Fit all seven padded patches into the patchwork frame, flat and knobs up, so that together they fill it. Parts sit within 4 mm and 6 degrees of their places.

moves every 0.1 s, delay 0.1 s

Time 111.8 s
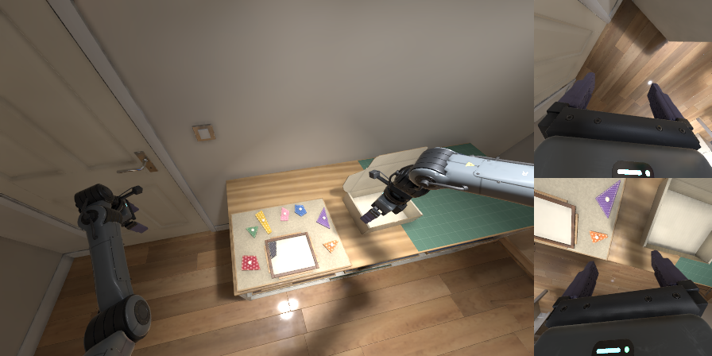C554 R600656321498600506579498561094e629544261 L371674324501599510562507422094e417632242

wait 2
R502501500501500500500
R505503500502500501500
R509506500504500501500e507502492
R512508500506500501500e509502489
R512509501507500502500e512505486
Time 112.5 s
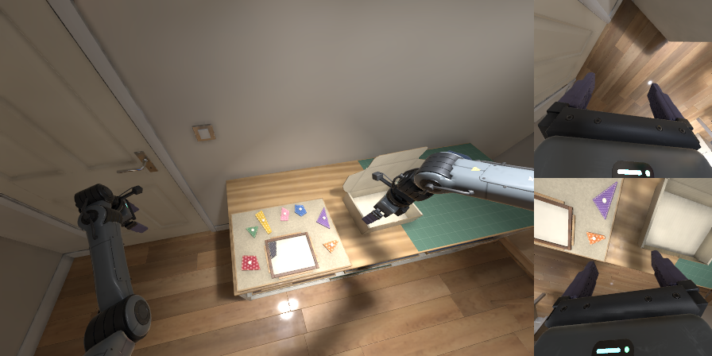C554 R604658321497599512579495561094e632545258 L371674324501599510562507422094e417632242

R513512499508500502500e515509483
R513515498510500502500e516513481
R511517497511501503500e517514478
R508519495511501504500e517517477
R504521494512502504500e517522476
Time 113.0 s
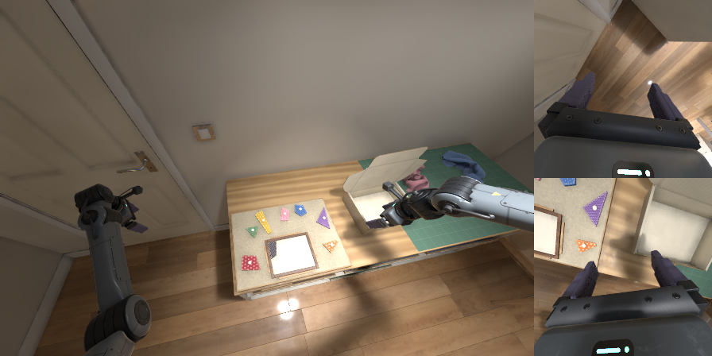C554 R610666320492595530580488559094e641552247 L371674324501599510562507422094e417632242

R498523493513503504500
R491523492513503504500e514530477
R484523491513504505500e512533477
R476522490512506506500e508535481
R469521490511506506500e504538486
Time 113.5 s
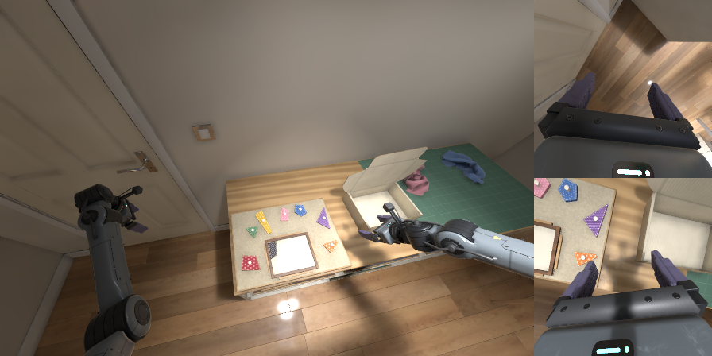C554 R604679315488584553586482548094e648570234 L371674324501599510562507422094e417632242

R464519489510506506500e502540487
R459516487509507506500e499541490
R453513486507507506500e495541496
R450509486505507506500e491541501
R450508483503507505500e489540503
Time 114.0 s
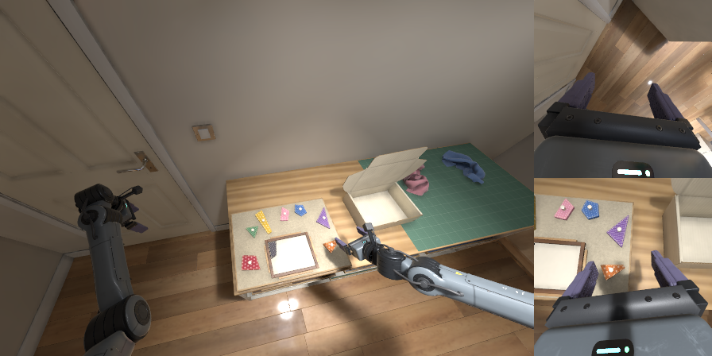C553 R581689313486574565592485536094e646590235 L370676326501599510563507423094e416634245

R450505481502506505500e486538506
R451502480500505505500e485533509
R454500479498504504500e484530511
R458499478497502504500e482527512
R462498478497501503500e482523513
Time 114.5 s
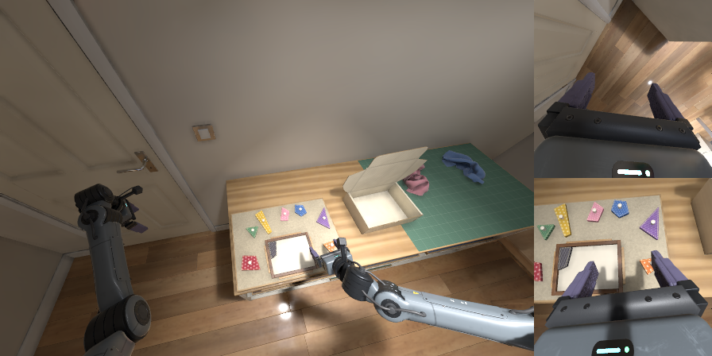C554 R553688298486573567596494526094e638610236 L371674324501599510562507422094e417632242

R466498479496501502500e483520513
R470498480496501502500e484517513
R476498482496500501500e486513512
R481497484496499501500e489508510
R486498487497499501500e491506508
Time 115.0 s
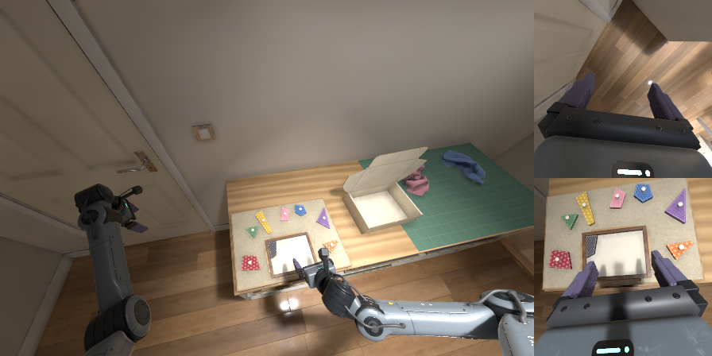C554 R539687288485577562597499526094e631618242 L371674324501599510562507422094e417632242

R490499491e493506506
R494499495499500500500
hold
R500500500
hold
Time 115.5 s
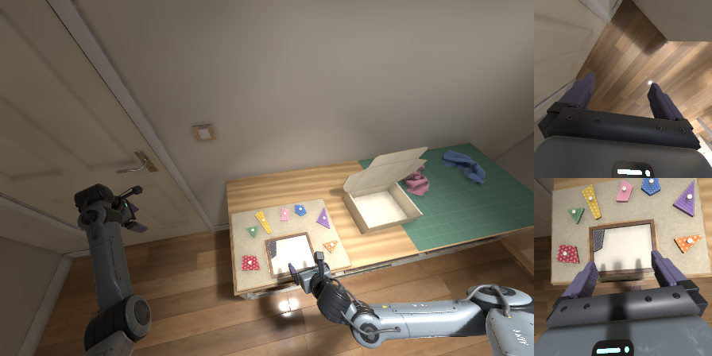C554 R535686285484579560597500526094e627620245 L371674324501599510562507422094e417632242

hold
R502500501500501500460
R505500502500503500460
R513500506500507500460
R521500510500511500460
R528500513500514500472
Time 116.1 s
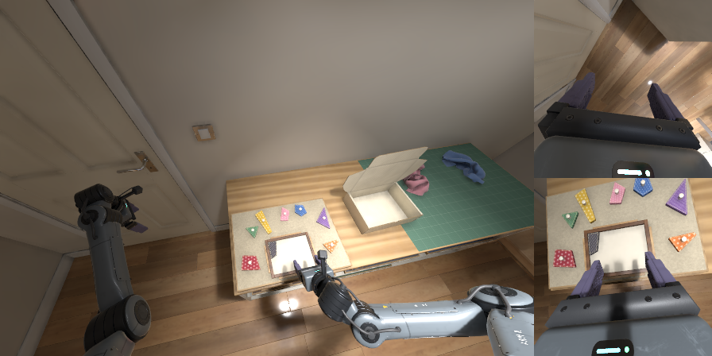C554 R539686287488579561598500519067e628620244 L371674324501599510562507422094e417632242

R531500514500517500500
R533500514499518500500
R533500515499517500500
R533501515500517499500
R532500515500518500500
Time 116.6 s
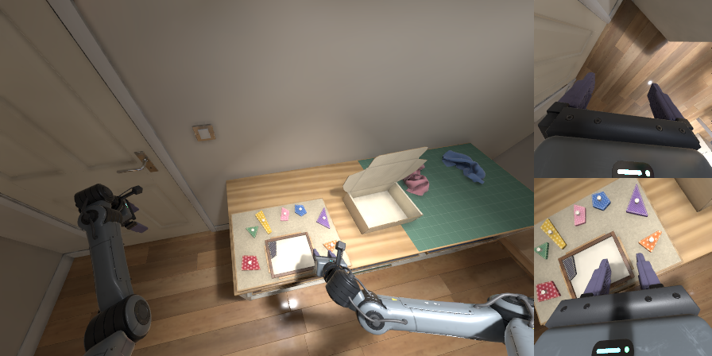C554 R559687295510579560599500483046e632617239 L371674324501599510562507422094e417632242

R530499515500517500500
R530503512500516500500
R524509511500513500500
R517520507500509500500
R509534504
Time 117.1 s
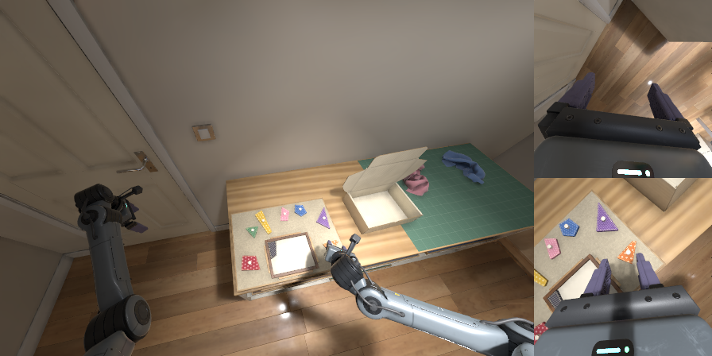C554 R572690300525580555591500459046e632623228 L371674324501599510562507422094e417632242

R503542503
R500533500500500500500
R499519500
R500508500
R500502499500500500500
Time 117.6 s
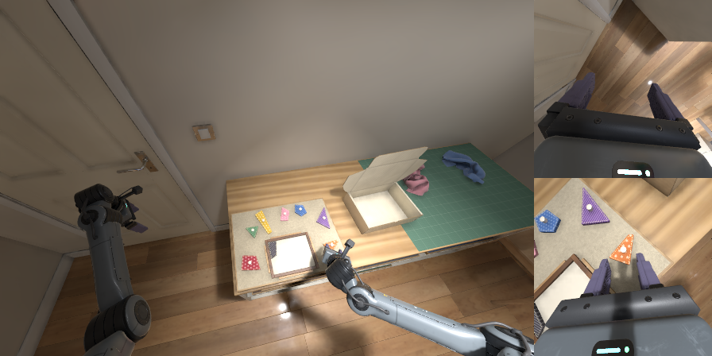C554 R573706301526579555590500457046e627629226 L371674324501599510562507422094e417632242

R500500500
hold
hold
hold
R501502503500500500494
R503504507
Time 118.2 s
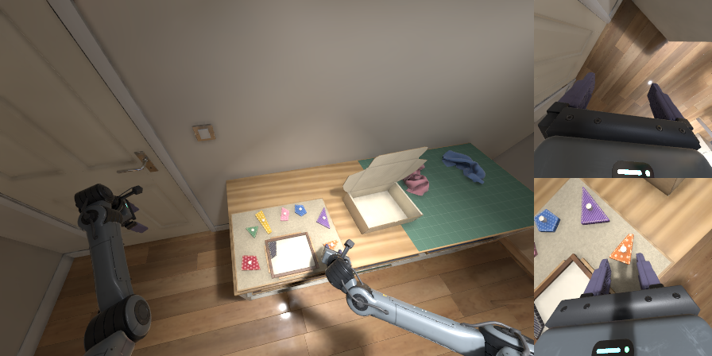C554 R573706301526579555590500457046e626630226 L371674324501599510562507422094e417632242

R507510514
R510515520
R510517519500500500494
R508517515
R505512509500500500494
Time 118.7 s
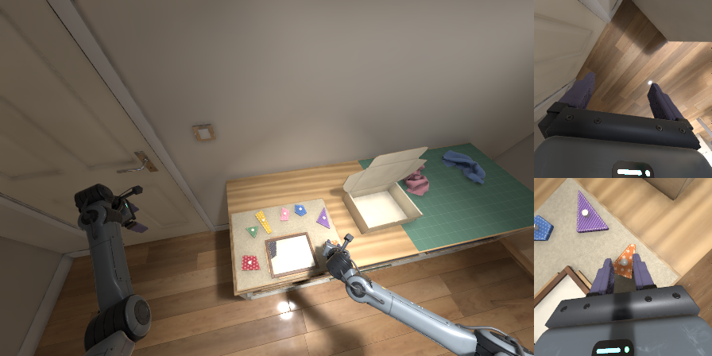C554 R577712309527579555590500457034e623633223 L371674324501599510562507422094e417632242

R501506504
R500502501500500500495
hold
R500500500500500500494
hold
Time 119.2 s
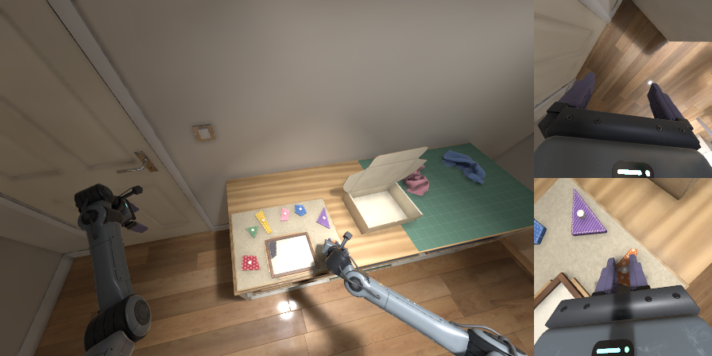C554 R578716312527579555590500457018e621635224 L371674324501599510562507422094e417632242

R500500500500500500494
hold
R500500500500500500496
hold
R500499500500500500496
R500496500500500500504
R500492500e502499496
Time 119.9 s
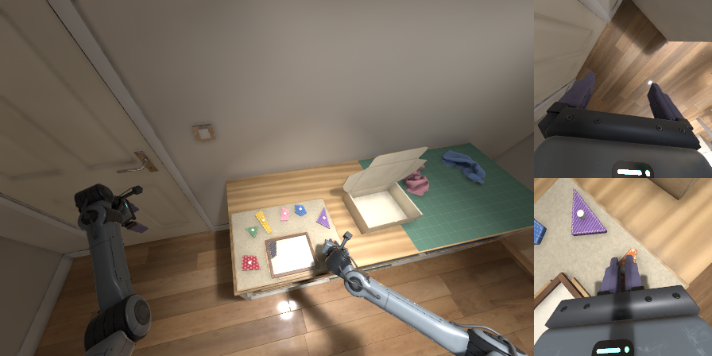C554 R578715312527579555590500457013e622635224 L371674324501599510562507422094e417632242

R500486500500499500500
R498481500500498500500
R494483501500495500500
R488490501500491500500
R482496501500487500500
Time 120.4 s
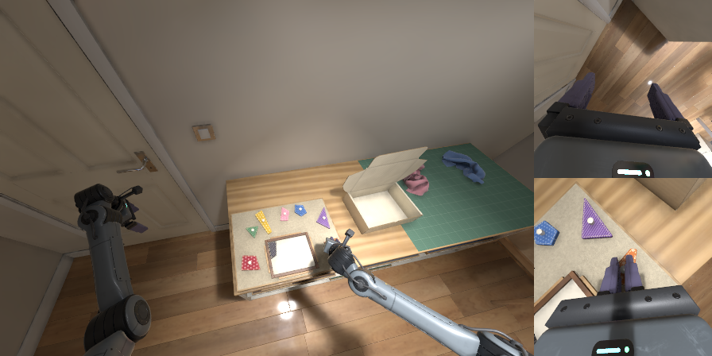C554 R576708312523579556593500462013e625632222 L371674324501599510562507422094e417632242

R478498501500484500500
R477500501500482501500
R477500500500481501500
R477500500500482500500
R476500501500482500500
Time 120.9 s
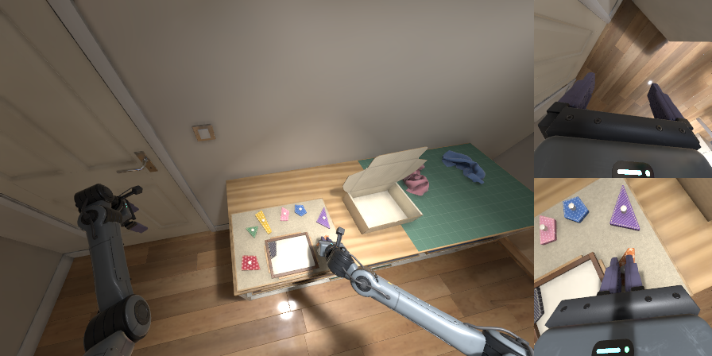C554 R564707312504579561600500493013e626630224 L371674324501599510562507422094e417632242

R476500501500482501500e499500504
R477500500500482500500
R477500500500482500500
R477500501500482500500
R479502500500484501500
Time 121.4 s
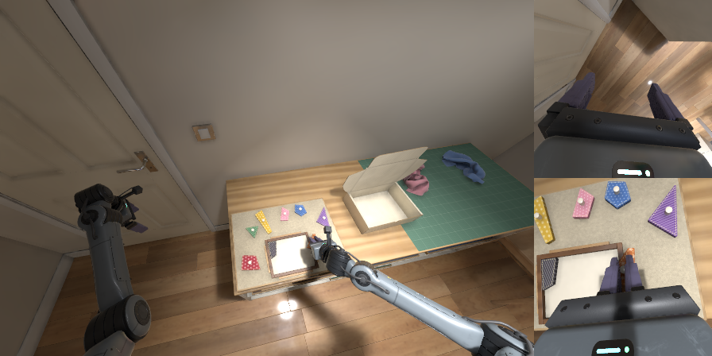C554 R551707313483579559596499528013e626630228 L371674324501599510562507422094e417632242

R482504499500487501500
R489508499500491500500
R495510501500495500500
R498509500
R500506500
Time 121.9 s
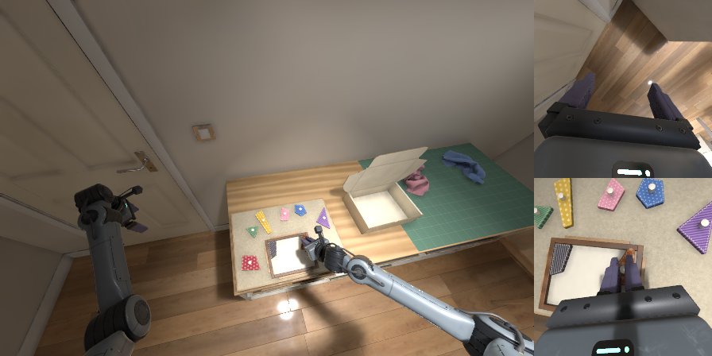C554 R545710313473579555590500544013e624631230 L371674324501599510562507422094e417632242

hold
hold
R500500500
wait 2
R500498500
R500496500
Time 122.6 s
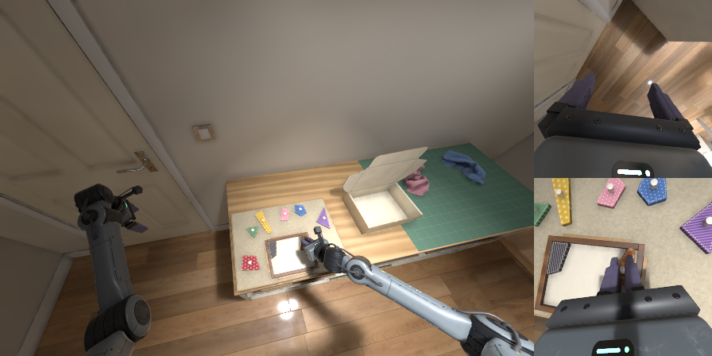C554 R545712313473579555589500545013e623632230 L371674324501599510562507422094e417632242

R500492500500502500500
R500489500500503500500
R501492500500506500500
R501499500499509500500
R500506500500507500500
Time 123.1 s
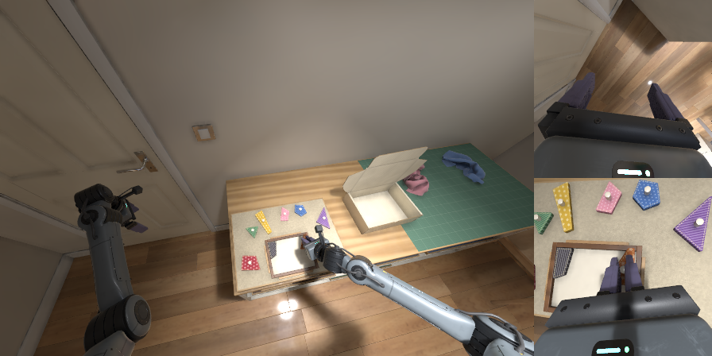C554 R545708313478579557593500536013e623632229 L371674324501599510562507422094e417632242

R500510500500504500500
R500509500
R500506500
hold
hold
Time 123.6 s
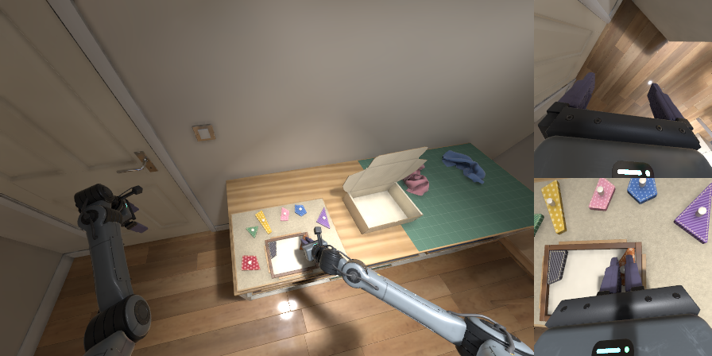C554 R545712313480579557594500533013e621634229 L371674324501599510562507422094e417632242

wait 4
R500501501500499500500
R500502501
R500502500
R500503500
R500504500
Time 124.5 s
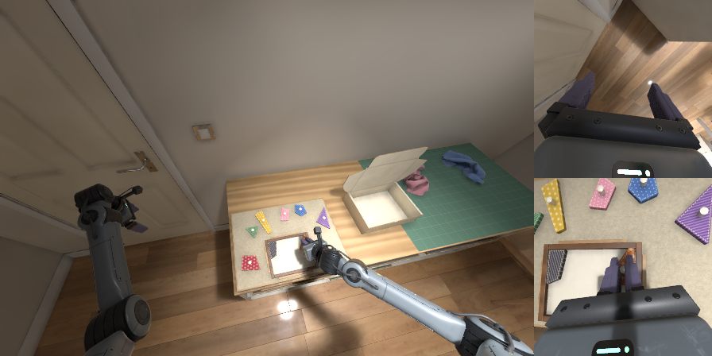C554 R545712313479579557594500534013e621634229 L371674324501599510562507422094e417632242

R500504500
R500504500
R501503500
R501501501
R501501501
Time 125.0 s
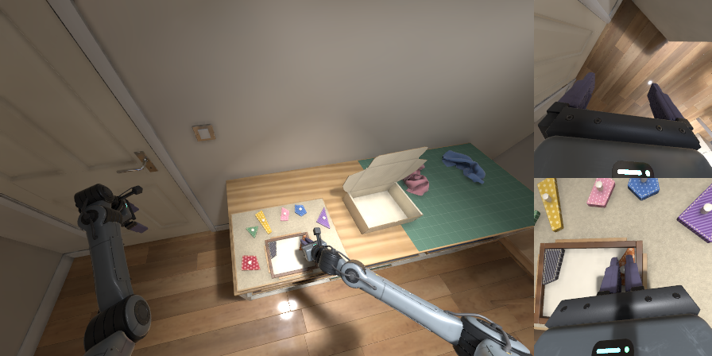C554 R545714313479579557594500534013e621634229 L371674324501599510562507422094e417632242

R501501501
hold
hold
R500500500500500500510
hold
hold
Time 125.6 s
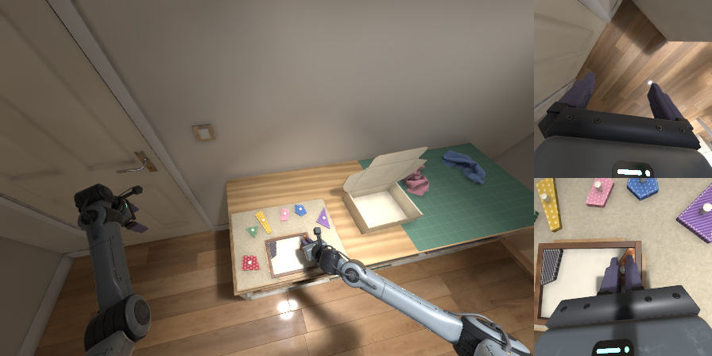C554 R545715314479579557594500534013e621634229 L371674324501599510562507422094e417632242

hold
hold
R500497500
R500493500
R500485501
R498480502500502500523e503498499
